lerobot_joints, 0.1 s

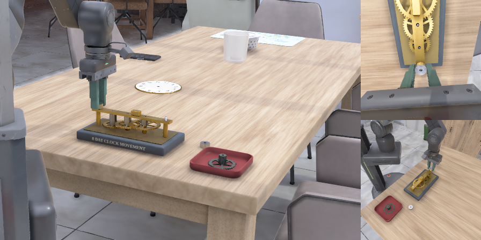R joints 32 40 96 0 43 -82, 405 -294 849, 0 0 -100, -77 64 0, 25. Torso joints 426. Base. Camera -1093 -39 1301, 90 -29 -31, -29 -96 4
{"j1.pos": 32.2, "j2.pos": 40.3, "j3.pos": 96.4, "j4.pos": 0.0, "j5.pos": 43.5, "j6.pos": -82.1, "grip.pos": 22, "t1.pos": 426.0, "forward.pos": 0.0, "left.pos": 0.0, "turn_left.pos": 0.0}

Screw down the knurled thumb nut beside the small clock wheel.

{"j1.pos": 32.2, "j2.pos": 40.4, "j3.pos": 96.2, "j4.pos": -0.1, "j5.pos": 43.5, "j6.pos": -54.1, "grip.pos": 17, "t1.pos": 426.1, "forward.pos": 0.0, "left.pos": 0.2, "turn_left.pos": 0.0}
